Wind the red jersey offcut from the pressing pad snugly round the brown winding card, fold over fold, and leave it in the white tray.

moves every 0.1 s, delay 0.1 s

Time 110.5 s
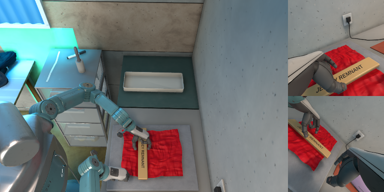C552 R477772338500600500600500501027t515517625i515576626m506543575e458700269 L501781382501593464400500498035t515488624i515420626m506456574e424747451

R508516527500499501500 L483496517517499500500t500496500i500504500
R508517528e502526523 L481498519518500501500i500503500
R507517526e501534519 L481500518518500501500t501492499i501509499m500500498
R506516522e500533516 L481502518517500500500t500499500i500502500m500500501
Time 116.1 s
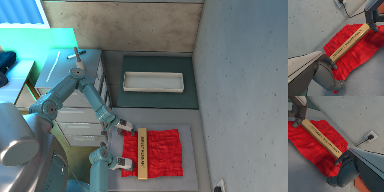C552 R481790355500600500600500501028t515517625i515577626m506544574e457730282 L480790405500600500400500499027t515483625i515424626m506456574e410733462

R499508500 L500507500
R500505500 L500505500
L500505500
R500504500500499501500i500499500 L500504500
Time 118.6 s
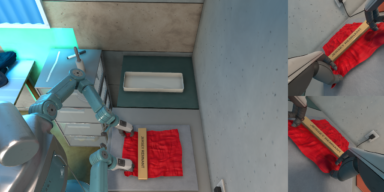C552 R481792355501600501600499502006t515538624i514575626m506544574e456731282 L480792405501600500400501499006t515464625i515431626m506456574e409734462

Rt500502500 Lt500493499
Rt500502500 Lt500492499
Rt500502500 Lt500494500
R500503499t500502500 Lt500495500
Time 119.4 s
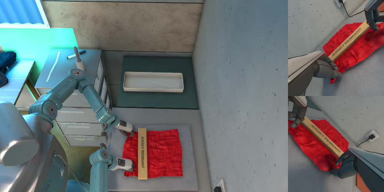C552 R481792355501600501600499502002t516542624i515574626m506544574e456731282 L480792405501600500400501499000t516452624i515434625m506456574e410734462

Lt501485494m500500497
Ri501497499 Lm500500497
Rt500506497i501490498m500500499 L499503500m500500497
Rt501512495i502483497m500500497 L499504500m500500497
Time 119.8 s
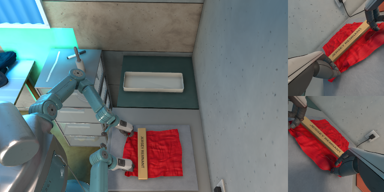C552 R481792355500600501600500502000t515546624i515572625m506544574e456731282 L480792405501600500400501499000t516450623i516436625m506456569e409734462

R500503500t502515493i502481496 Lm500500497
Rm500500497 Lm500500497
Rt501511495i502487496m500500497 Lm500500497
Rm500500497 Lm500500497
Rm500500497 Lm500500497
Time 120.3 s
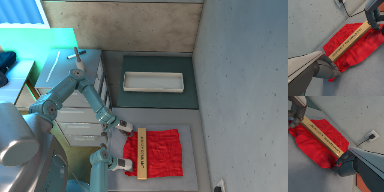C552 R481792355501600500600499502000t515551622i515565624m506544569e456731282 L480792405501600500400501499000t516450623i516436625m507456566e409734462

Rm500500497
R500500500m500500497 L500501500m500499498
R501496500m500500497e500502498 L502497500
R505490499m500500497e499504497 L506490501
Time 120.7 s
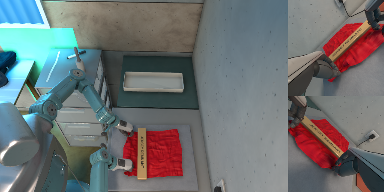C552 R481792355500600500600500502000t516551622i516565624m507544565e456731282 L480792405501600500400501499000t516450624i516436625m506455563e410734462

R510483499m500501498e500501496 L511482501
R515481498m500501498 L515480501
R519484498 L519483501
R522489499 L523488501
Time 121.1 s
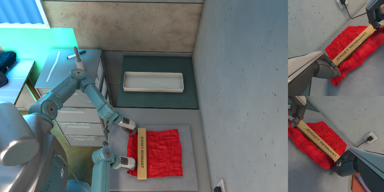C552 R487785354500600500600500502000t516551622i516565624m507545563e457730281 L486785405500600500400500499000t516451624i516436625m506455563e413734461

R524494499 L525493500
R524500499 L526500500
R522505500 L524507501
R518509500t501508497i502488497m500500501 L519511501t501488495i502516495m500501501
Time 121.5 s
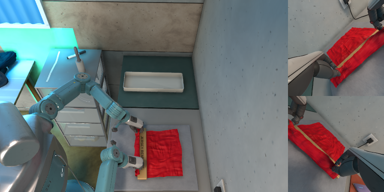C552 R496784354500600500600500502000t516551622i516565624m507545563e457728282 L496784406500600500400500499000t516451624i516436625m506455563e419739457

R513509500t500496500i501492499m500499505 L513510500t500500498i501510497m500501504
R510506500t500483502i500498500m500499509 L511507500t499513501i500504500m500501508
R511503500t499479502i499500501m500501508 L511503500t499517501i499501501m500501509
R514501500t499480501i499503501m500500507 L514501500t499517501i499499501
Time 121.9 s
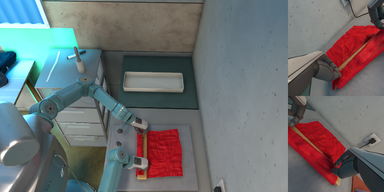C552 R501787354500600500600500502000t516538624i516563625m507544570e457729283 L502787406500600500400500499000t515460624i516439625m507456570e422742454

R518501500t499490501i499502501 L517500500t500509500
R520500500m500500501 L519501500t500503500m500500502
R520500500m500500501 L520500500
R520500500t500501500 L519500500
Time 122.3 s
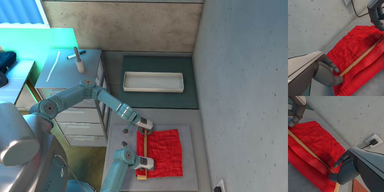C552 R508787354500600500600500502012t515528625i515565626m507544574e456728286 L508787406500600500400500499007t515469624i515438626m507457573e425743452

R520500500 L519500500
R518498499501501499500 L517497503499498499500
R515495496502502499500 L513491507497496498500
R510490491505506498500 L506487511494493498500
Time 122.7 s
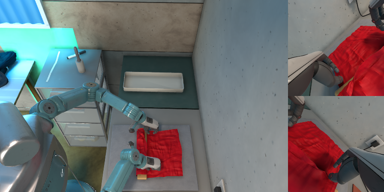C552 R516786354500600501600500501011t515529624i515565626m507544574e456728290 L516786407501600499400501497007t515469624i515438626m507457574e430745448

R503487485508510497500 L499488516491489497500
R495488482510512496500t500503500i500497500 L493492518489487496500t500498500i500502500
R490494481512514495500t501506499i501494499m500500499e502509466 L489497518488486495500
R487499482512514495500t500502500i500497500m499500500 L487500517488486495500
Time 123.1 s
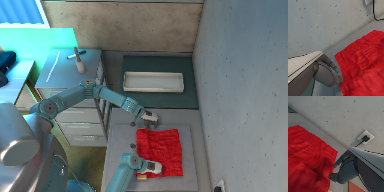C552 R516781348507599515599495484007t515531624i515563626m507544574e457728278 L514782414508598484402505479005t515468625i515439626m507457574e423742453

R486501483512514495500t500503499i500496499 L487501517488486495500e475489517
R486501483512514495500t501508497i502491497m500500498 L487501517488486496500
R485501483512515496500t500501500i500498500m500499500 L487501517488486496500
R485503483512515496500t501505499i501495499m500500499 L487502515488486496500
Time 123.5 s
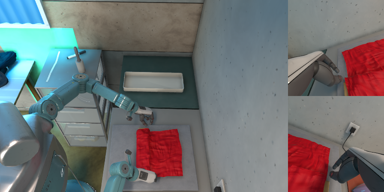C552 R511781341518594529593494463000t516537623i517555624m506544573e456734266 L509782420519594470409506459004t515467625i515440626m507457574e413738460

R486504485512515496500t501509497i501491497m500500497e495509481 L487503514488486495500
R486506487512514495500t499497501i499504501m500500501e496506484 L487506513488486495500
R486508488512514495500e497503488 L486509511488486496500
R486512491512514496500t499494502m500500502e497503492 L487511509488486496500
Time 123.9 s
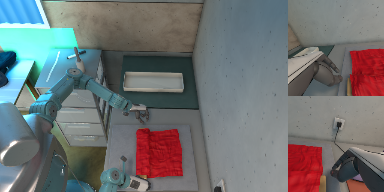C552 R505783335532586540583496444000t515536623i516557625m506543574e454737259 L504784425533586460420503440004t515467625i515440626m507457574e405732464

R487514493511514496500m500500501e498503497 L488514506489487496500
R489514496509511497500i500501500e499504501 L490514504491490497500
R493511499506507498500e499503502 L493511501494493498500
R496507500503504499500e500501503 L496506500497496499500
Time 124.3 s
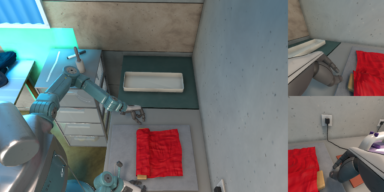C552 R501788334542578546573501431003t515534624i516560625m506543575e454738259 L500789427543578455429498429004t515467625i515440626m507457574e400732464

hold
hold
R501500500500500500500 L500500501500500500500
hold
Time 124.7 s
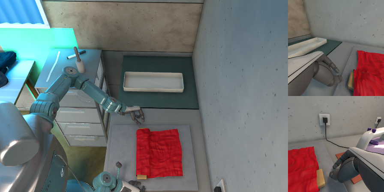C552 R501789334543578546572502430003t515534624i516560625m506543575e454738259 L500789426544578455430498428004t515467625i515440626m507457574e400732464

R500500500
L500501499
R500503504 L502503496
R500506507500501500500 L504506493500501499500
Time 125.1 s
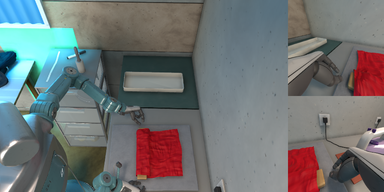C552 R501789334543578546571502430003t515534624i516560625m506543575e454738260 L500790426544578455430498428004t515467625i515440626m507457574e400733464

R500507509 L505506492500502499500
R500505508500501499500e502498510 L503504493
R500503506e504494509 L502502494
R500501505e504493507 L500501495
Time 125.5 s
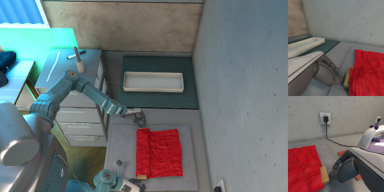C552 R501792337544577545571501429003t515534624i516560625m506543575e454738264 L502792423544578455429499429004t515467625i515440626m507457574e401738462

Re502496504
R500500502
Rt501498501 L500500499
hold
Rt501497501
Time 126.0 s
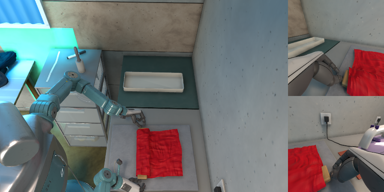C552 R501792338544577545570501429001t514535624i516560625m506543575e455737265 L501792423544578455429499429002t514465624i515440626m507457574e401739462

R500499500t501496501 L500499499t501503501
R501497500 L501497500t502503501
R503493500t502495501 L502493500
R505489500500499500500 L502489500t502503501
R507486499500499502500 L504486500499499501500t502504501
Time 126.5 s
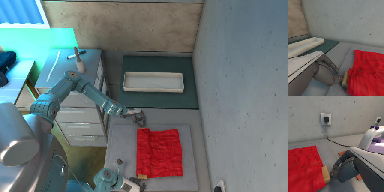C552 R502790338544577545571501429002t514534624i516560625m506543575e455736265 L502790423544578455429499429002t514465624i515440626m507457574e401737463

R510486499501499505500t502496501 L507486500500499504500
R513488499500499508500 L510488500500499508500
R514491499500500511500 L512491500500499512500
R513495500500500514500t502497501 L513495500500499514500t502504500
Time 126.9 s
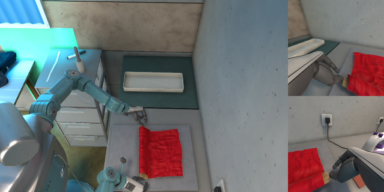C552 R505785337539580546571506430004t515533624i516560625m506543575e456732263 L504785423540580455430495429003t515466625i515440626m507457574e404736462

R513499501500500515500 L513500500500500514500
R513502501500500512500 L513503500500500512500
R513504501501500508500 L513505499500500509500
R513504500 L514504498500500504500
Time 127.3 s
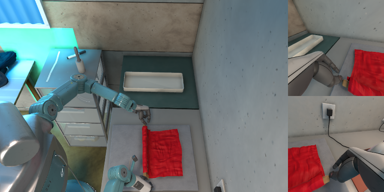C552 R511785337522586546569520430004t515533625i516560625m506543575e457729266 L510785423523586455433480428004t515467624i515440626m507457574e416742457

R514503500500500498500t501498501 L514503498500500498500t501503501
R515501502499500493500 L515502499500500493500
R515502502500500489500 L515503499500500489500
R515505502500500487500 L515505499500499488500
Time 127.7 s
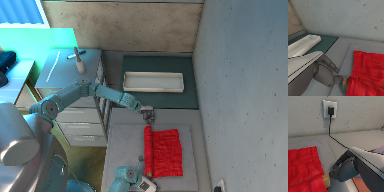C552 R516786337523586546569518430003t515534625i516560625m506543575e457729268 L515786423525586454432481429003t515467624i515440626m507457574e418744455

R514509501500500487500 L515508499500499487500
R512511501500500488500t502496500 L514511500500499487500t501504502
R511512501500500489500 L511513499500500489500
R507510500500500491500t502495500 L506511500500500492500e496507497
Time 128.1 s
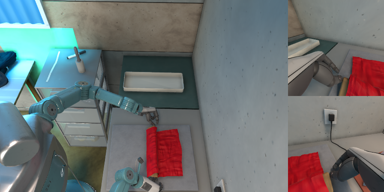C552 R523789338539580546572505430002t515534624i516560625m506543575e456733270 L522789423540580455430495428004t515467624i515440626m507457574e416750452

R503506498 L502506502
R498502496 L498502505
R493500494t501497501 L494500506t502503500
R489500493t500500501 L490500506500500499500t501500500
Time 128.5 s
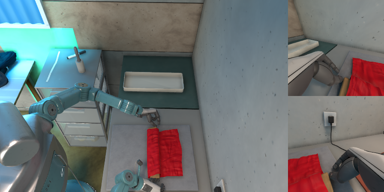C552 R524791337543577546572501430006t516531624i516560625m506543575e456735269 L523791424544577455430498428006t515469626i515440626m507457574e416750452

R486499495t499503500 L486500505t499498499
R486500498 L486500503t499497499
R490500499 L490500501
R494501499 L494501500
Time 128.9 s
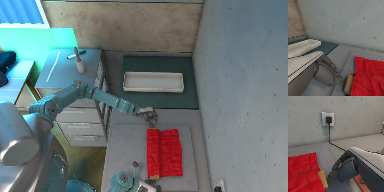C552 R519791335544577546572501430004t516532625i516560625m506543575e455735265 L518791426545577455430499428004t516468625i515440626m507457574e410748456

hold
hold
hold
R499501504 L500500498
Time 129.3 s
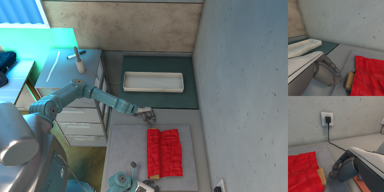C552 R518791335543577546572501430004t516533625i516560625m506543575e455735265 L517791426545577455430499428004t516467624i515440626m507457574e410747456

R498502507 L499501496
R498502508 L499501495
R499501506500501500500 L499501495
R500500505 L500501495
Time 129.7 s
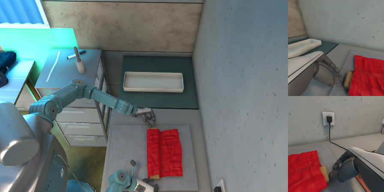C552 R517791337543577546572501430004t516533625i516560625m506543575e455735267 L516791424545577455430499428004t516467624i515440626m507457574e410748456

R500500505 L500501496
hold
Rt500499500 L500500498
R500498501 L500498499
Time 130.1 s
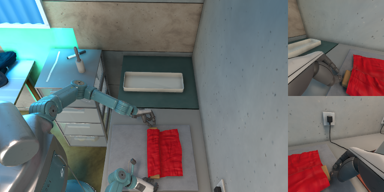C552 R517791338544577546571501430001t515536624i516560625m506543575e455736268 L516791423545577455430499428002t515465624i515440626m507457574e410749455

R501495501t501497500 L501495499t501503501
R503490500t501496501 L503490499
R505488499t501495501 L505487499500500501500
R508486499500499503500 L508487500500500504500t501504501
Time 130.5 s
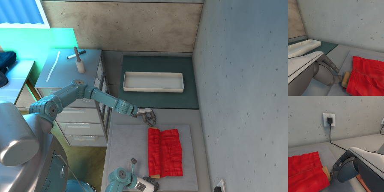C552 R518789338544577546571501430001t514535623i516560625m506543575e456735268 L517788423545577455430499428002t514465624i515440626m507457574e411748455

R511486500500499506500t502495501 L510487500500499506500
R513489500500500510500 L512490500500499510500t502504501
R513493500500500513500t502496501 L512493500500500513500
R513498500500500514500 L513497500500500514500
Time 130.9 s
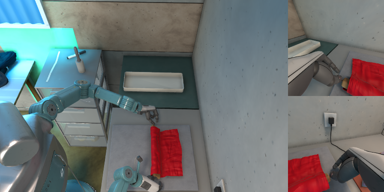C552 R522784338535582546571508430003t514533624i516560625m506543575e457730269 L521784423537582455431491428003t514466624i515440626m507457574e417747454

R513502500500500514500 L513502499500500514500
R513503501501500511500t502497501 L513504499500500511500
R513504501501500506500 L513505499500500507500
R513503501500500501500 L513504499500500502500
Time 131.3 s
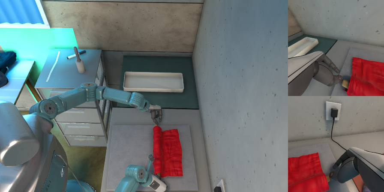C552 R528785338520587546568522430004t515533624i516560625m506543575e458728275 L527785423521587455434479428003t515466624i515440626m507457574e429746447

R513502501500500497500t502497501 L513502499500500497500
R513500501500500494500 L513501499501500494500t502504501
R513500501500500492500 L513501498500500493500t502504500
R514502501500500491500 L514502498500500492500
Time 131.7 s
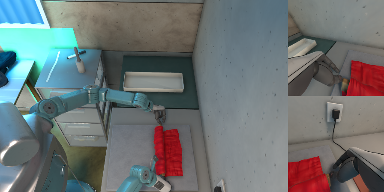C552 R533785338525585546570517430003t515534624i516560625m506543575e457728278 L532785423526585455432483428003t515466624i515440626m507457574e432748445

R515504501500500490500 L515504499500500490500
R515507502500500489500 L515507500500499489500t502505501
R513510502500500488500 L514510499500499488500
R511512501500500489500 L512512499500500489500
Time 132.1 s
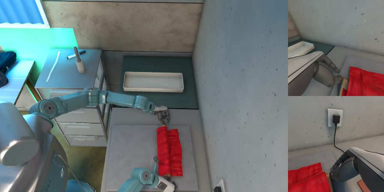C552 R540787338537581546571507430003t515534624i516560625m506543575e456731281 L539787423538581455431493428003t515467624i515440626m507457574e431751443

R509512501500500491500 L509512499500500491500e498507496
R505508500 L506509501t502504502
R500504497 L501505503
R494501494 L494502505
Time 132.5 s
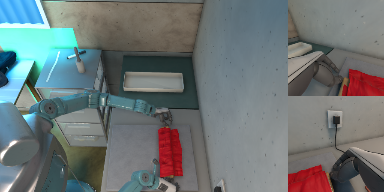C552 R543790338543577546572502431004t516533625i516560625m506543575e455734282 L542790424544578455430498428005t516469625i515440626m507457574e431753442

R488500493t501497501 L488500507
R485498494t499501500 L485498506t499498499
R484497496t499503499 L484496504t498497499
R488495498t499503499 L488496502t498497499
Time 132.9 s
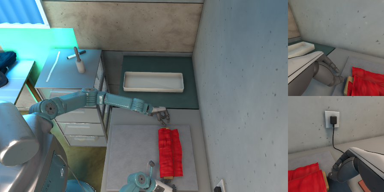C552 R537790335543577546572501431005t516531625i516560625m506543575e456733275 L536790426545578455431499428006t516469625i515440626m507457574e426752446

R492495499 L492496501
hold
L499499500t500499500
R500500501
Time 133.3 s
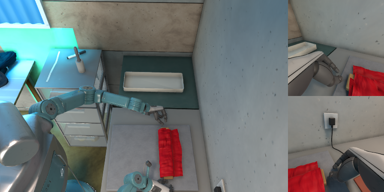C552 R535789335543577546572501430004t516533624i516560625m506543575e456733273 L534789426545578455431499428004t515467625i515440626m507457574e424752447

hold
hold
L500499500
R500499500e502502498 Le500501503
Re503504496 Le500503504
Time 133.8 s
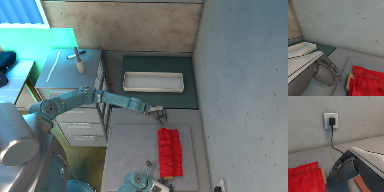C552 R535788335543577546572502430004t516533624i516560625m506543575e457733272 L534788426545578455431499428004t515467625i515440626m507457574e424751448

Re505506495 L500500500e500506505
Re506506494 Le501508506
R500499500e508508493 Le501510507
Re508509492 L500499500e502511507
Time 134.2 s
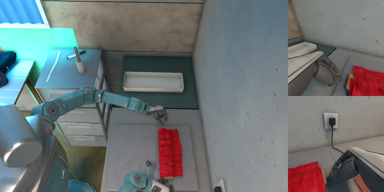C552 R535788335543577546572502430004t516533624i516560625m506543575e459736270 L534788426545578455431499428004t515467625i515440626m507457574e424755450

Re509510492 Le502511508
Re509511492 Le503512508
Re510511493 Le503512508
Re510511493 Le503512507
